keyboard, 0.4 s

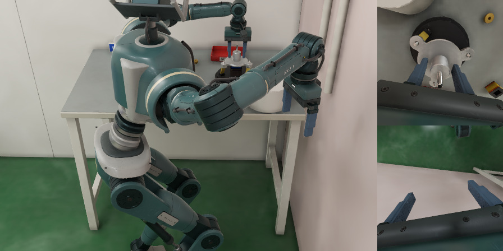R 275 662 971, 0 100 0, -29 0 96, 110. L 192 844 1742, 0 100 1, -100 0 6, 50. Base. Camera 977, -1 57 82, 100 2 0

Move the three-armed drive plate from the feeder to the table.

L> x25
